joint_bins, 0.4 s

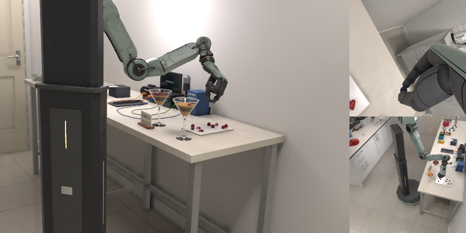R joints 60 23 93 -38 -107 35, 240 -511 180, -27 22 -94, -44 -89 -9, 2, tips 20 40 149, 22 70 150, 8 53 88, -13 48 78. Torso joints 825. Base. Camera -1435 -651 478, 96 18 -23, 19 -98 5

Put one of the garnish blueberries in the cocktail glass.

135 91 207 133 127 67 0 128 128 128 128 128 128 128 128 128 128 128 128 128 128 128 128
